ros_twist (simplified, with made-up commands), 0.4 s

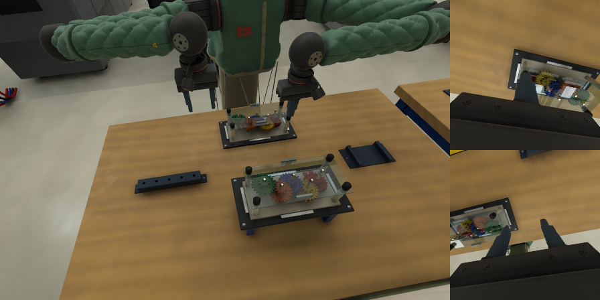R 624 -301 179, 0 0 -100, -4 -100 0, 60. L 651 -8 111, 0 0 -100, -4 -100 0, 0. Camera 1127 -302 587, -61 8 -79, 19 98 -5

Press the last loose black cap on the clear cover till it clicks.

right_twist: {linear: {x: -0.004, y: 0.003, z: 0.004}, angular: {x: 0.00, y: 0.00, z: 0.00}}
right_gripper: {position: 0.060}
left_twist: {linear: {x: -0.034, y: 0.135, z: 0.126}, angular: {x: -0.01, y: -0.01, z: 0.00}}
left_gripper: {position: 0.060}
